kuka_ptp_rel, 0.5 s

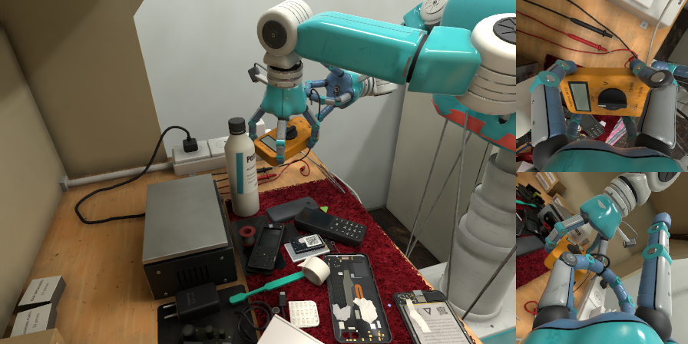R joints 41 39 -51 134 -26 -67 147, 499 -96 182, 95 31 5, 30 -94 18, 2, tips 0 -7 111, 84 0 118, 0 8 111, -83 0 119. L joints 96 6 -52 37 -101 93 -66, 572 -46 119, -1 -18 -98, -40 -90 17, 96, tips 0 56 123, 54 0 124, 0 -53 123, -50 0 123. Torso joints 315. Camera 752 512 411, -19 -83 -52, -96 26 -7

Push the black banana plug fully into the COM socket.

R: PTP_REL {A1 1.85, A2 -7.07, A3 -3.58, A4 -5.44, A5 -4.74, A6 -0.56, A7 -0.25}
R: GRIP(0.0)
L: PTP_REL {A1 0.01, A2 0.17, A3 0.02, A4 0.45, A5 0.02, A6 0.14, A7 0.29}
L: GRIP(81.1)
L: SET_thumb({thumb_x -1.0, thumb_y -0.4, thumb_z -0.3})
L: SET_index({index_x 0.3, index_y 1.0, index_z 0.0})
L: SET_middle({middle_x -1.0, middle_y -1.0, middle_z 0.0})
SET_torso({t1 -0.9})
